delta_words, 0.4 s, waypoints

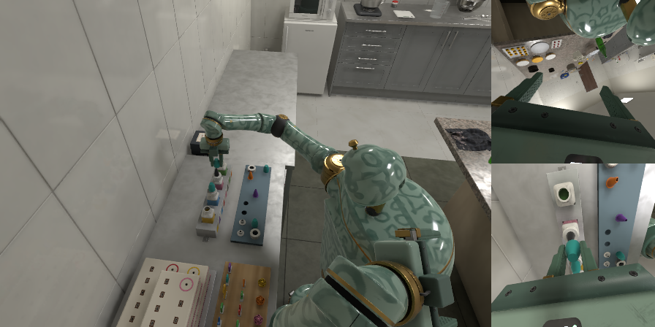R -120 829 867, 1 100 -1, 100 -1 -6, 26. L 281 410 188, 81 48 34, -4 -54 84, 110. Base. Camera 1846, 0 69 72, 100 0 0

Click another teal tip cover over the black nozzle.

R left 6 down 9 away 2 ccw 3 close 8 L right 0 B500500500
